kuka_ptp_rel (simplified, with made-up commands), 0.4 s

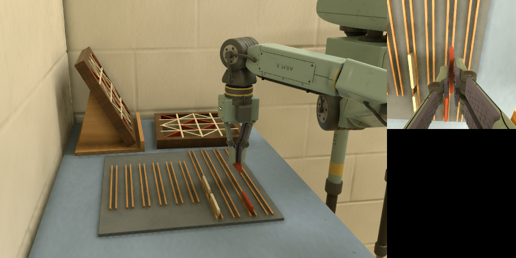R joints -74 107 66 133 62 95 34, 539 16 898, 0 0 -100, -99 13 0, 5. Torso joints 561. Base. Camera 956 851 1281, -33 -89 -32, -94 34 0

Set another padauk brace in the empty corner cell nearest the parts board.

PTP_REL {A1 12.83, A2 4.21, A3 -4.27, A4 1.39, A5 -6.40, A6 -1.60, A7 -27.45}
GRIP(0.0)
